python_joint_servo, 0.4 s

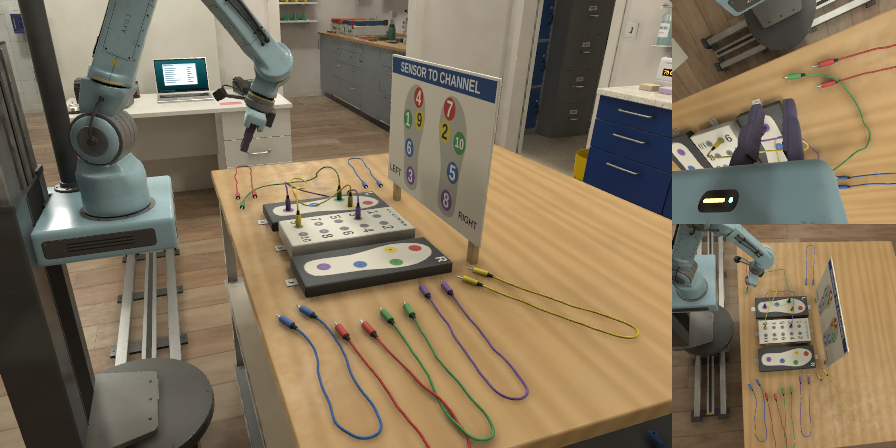R joints 18 18 13 126 -22 71 -13, 365 -35 168, -39 6 -92, 16 99 0, 23. Torso joints 514. Base. Camera 205 -1211 480, 28 87 -41, 95 -31 0
arm.servo_j([0.321, 0.311, 0.233, 2.197, -0.388, 1.231, -0.230])
arm.gripper.move(0.023)
torso.move(0.514)
base.move(0.000, 0.000, 0.000)

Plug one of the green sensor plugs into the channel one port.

arm.servo_j([0.249, 0.331, 0.290, 2.231, -0.495, 1.226, -0.332])
